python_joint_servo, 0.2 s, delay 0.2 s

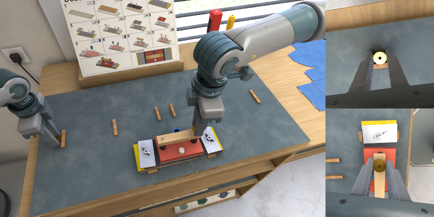R joints 85 25 -93 128 -97 89 -156, 433 -57 138, 0 0 -100, -98 19 0, 26. L joints 82 59 -102 100 82 -72 -47, 576 393 34, 0 0 -100, 100 0 0, 27. Torso joints 768. Base. Camera 161 124 632, 59 -16 -79, -26 -96 0
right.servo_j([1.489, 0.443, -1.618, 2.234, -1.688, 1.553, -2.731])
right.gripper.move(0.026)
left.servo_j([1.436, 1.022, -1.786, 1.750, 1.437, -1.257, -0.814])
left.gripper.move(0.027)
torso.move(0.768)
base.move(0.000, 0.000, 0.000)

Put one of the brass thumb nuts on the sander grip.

right.servo_j([1.476, 0.444, -1.627, 2.232, -1.706, 1.548, -2.734])
right.gripper.move(0.015)
left.servo_j([1.436, 1.022, -1.785, 1.750, 1.438, -1.256, -0.815])
left.gripper.move(0.015)
